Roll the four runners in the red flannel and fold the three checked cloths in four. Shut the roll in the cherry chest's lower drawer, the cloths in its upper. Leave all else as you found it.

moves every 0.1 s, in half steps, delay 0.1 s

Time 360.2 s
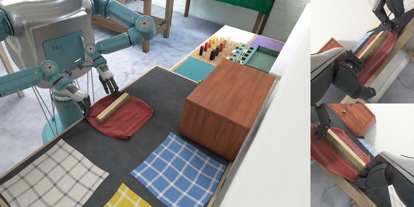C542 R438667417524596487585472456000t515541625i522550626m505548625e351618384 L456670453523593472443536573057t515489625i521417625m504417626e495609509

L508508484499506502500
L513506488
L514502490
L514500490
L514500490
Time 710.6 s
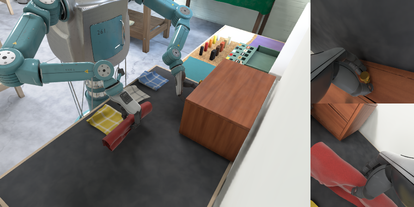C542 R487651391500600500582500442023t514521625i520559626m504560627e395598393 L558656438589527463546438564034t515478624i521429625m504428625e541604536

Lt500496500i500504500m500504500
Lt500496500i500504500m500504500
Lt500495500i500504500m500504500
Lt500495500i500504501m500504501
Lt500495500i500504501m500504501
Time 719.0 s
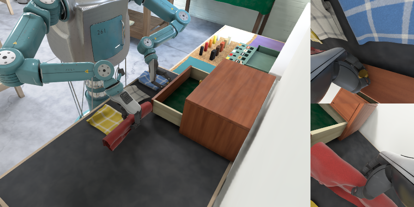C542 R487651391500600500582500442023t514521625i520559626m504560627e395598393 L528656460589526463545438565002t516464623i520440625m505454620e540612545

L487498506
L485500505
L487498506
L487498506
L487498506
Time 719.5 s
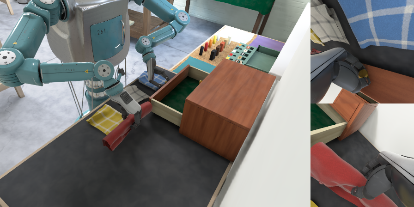C542 R487651391500600500582500442023t514521625i520559626m504560627e395598393 L525656462589526463545438564002t516464623i520440625m505453620e540613545

L487498506
L487498506
L487500506
L485500507
L497498501500500500500
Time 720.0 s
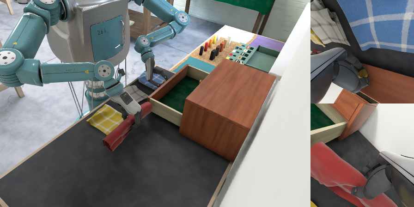C542 R487652391499600500582500442023t514521625i520559626m504560627e395598393 L524656463589526463545438565002t515464623i520439625m505453621e540613545

L496500499
hold
hold
hold
hold
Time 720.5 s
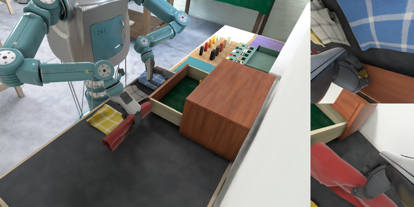C542 R487651391500600500582500442023t514521625i520559626m504560627e395598393 L524656463589526463544438565002t515464623i520439625m505453621e539614545

hold
hold
hold
hold
hold
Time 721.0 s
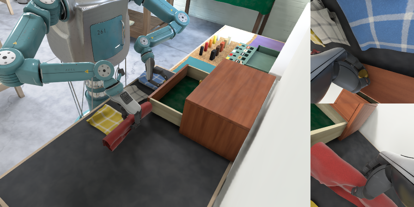C542 R487651391500600500582500442023t514521625i520559626m504560627e395598393 L524656463589526463544438565002t515464623i520439625m505453621e539614545

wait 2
R501492498499500497500 L496498499501502503500
R503482499498500495500
R506470496494500492500
R508460494491500488500 L494500498499500502500
R510452495492500487500
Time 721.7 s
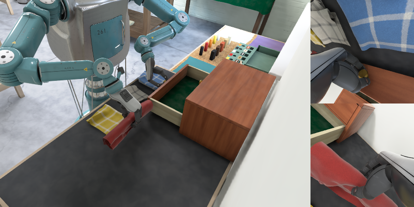C542 R488648390503600498581496442023t514521625i520559626m504560627e394597392 L524656463589526463545438564002t515464623i520439625m505453621e540613545

R510452495492500487500
R512454496490500486500
R516456497489500488500
R525462507491500488500
R536472517493500489500
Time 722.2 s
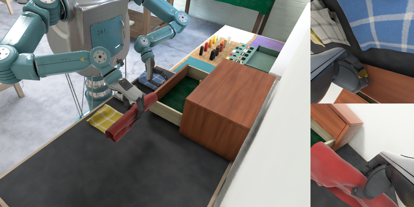C542 R492636389515598489580481443023t514521625i520559626m504560627e393595392 L524656463589526464544438565002t515464623i520440625m505453621e539614545

R546478525493500489500
R551482529493500489500e551506501
R553484531493500491500e554508504
R552484533493500491500e555512507
R550486539494500492500e556514509
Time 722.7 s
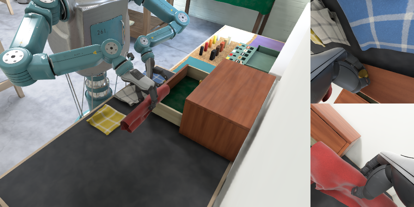C542 R505630395524595482578470445023t514521625i520559626m504560627e404597392 L524656463589526464544438565002t515464623i520439625m505453621e539614545

R548492545496500494500e557514512
R545496552498500495500e558514516
R544498556498500495500e559512519
R543500558
R543500558497500497500
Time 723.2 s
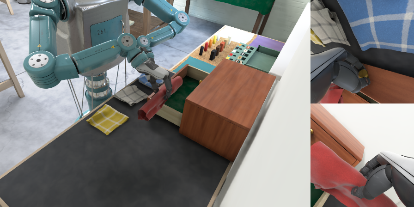C542 R518628407530593479576464446023t514521625i520559626m504560627e420601396 L524656463589526464544438565002t515464623i520440625m505453621e539614545

R544500560497498497500
R543500558497498497500
R543500558498500495500e558504533
R542500555
R539500552499500497500
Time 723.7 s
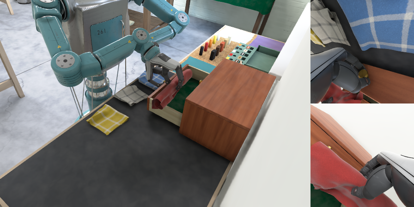C542 R530628423532592477575460447023t514521625i520559626m504560627e436604404 L524656463589526464544438565002t515464623i520440625m505453621e539614545

R535502546
R531504543
R530504540499500497500
R528506540
R528506540e533496533
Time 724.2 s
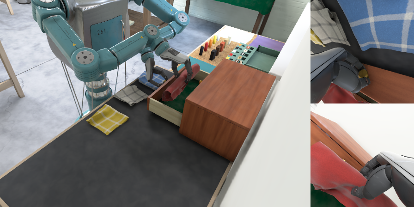C542 R540629435534591476574459447023t514521625i520559626m504560627e448605414 L524656463589526464544438565002t515464623i520439625m505453621e539614545

R528504540
R527502537
R520504528
R513502517499500497500
R506500508
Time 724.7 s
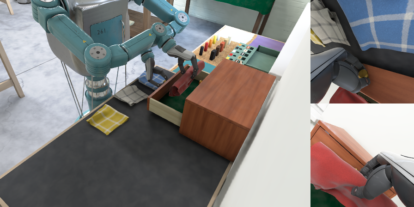C542 R547630445534591476574458447023t514521625i520559626m504560627e456605422 L524656463589526464544438565002t515464623i520439625m505453621e539614545

hold
hold
hold
hold
hold
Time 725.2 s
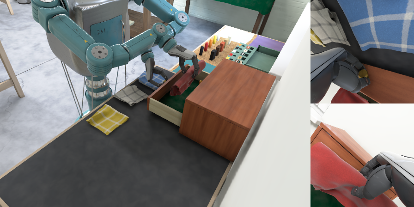C542 R548630446535590475574457448023t514521625i520559626m504560627e456605423 L524656463589526464544438565002t515464623i520440625m505453621e539614545

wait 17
Lt505475489
hold
hold
hold
hold
hold
hold
hold
hold
hold
hold
hold
hold
hold
hold
R501504498
R501512498
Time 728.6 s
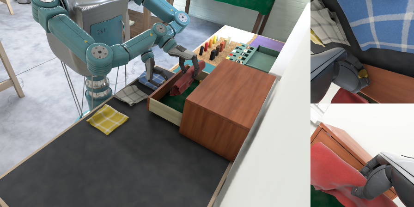C542 R548630446535590475574457448023t514521625i520559626m504560627e456605423 L524656463589526464544438565002t516464623i520440625m505453621e539613545

R503520497498500499500
R504526495497500497500
R503532497
R503534497499500497500
R503532497499500497500e497512503
